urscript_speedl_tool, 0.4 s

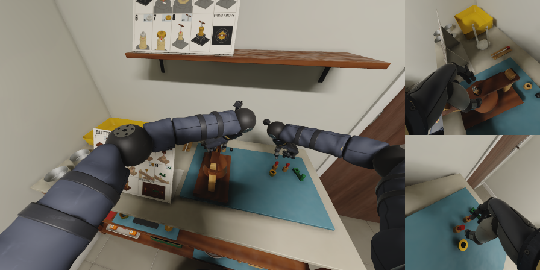R 409 530 479, 0 100 0, 99 -1 15, 15, tips 15 26 124, 16 68 125, 6 44 74, -10 40 66, -21 39 60. L 60 416 431, 18 95 24, 96 -12 -24, 46, tips 15 -17 124, 23 -77 125, 6 -77 125, -10 -40 66, -21 -40 59. Base. Camera 648, 0 63 78, 100 0 0

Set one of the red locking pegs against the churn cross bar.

speedl(in_tool([-0.002, 0.000, 0.035, 0.00, 0.00, 0.00]), a=5) # right
rq_move(214) # right
set_thumb([0.000, 0.000, 0.000]) # right
set_index([0.000, 0.000, 0.000]) # right
set_middle([0.000, 0.000, 0.000]) # right
set_ring([0.000, 0.000, 0.000]) # right
set_little([0.000, 0.000, 0.000]) # right
speedl(in_tool([0.038, -0.001, -0.114, -0.19, 0.06, 0.02]), a=5) # left
rq_move(133) # left
set_thumb([0.000, 0.000, 0.000]) # left
set_index([0.000, 0.000, 0.000]) # left
set_middle([0.000, 0.000, 0.000]) # left
set_ring([0.000, 0.000, 0.000]) # left
set_little([0.000, 0.000, 0.000]) # left
set_base([0.000, 0.000, 0.000])
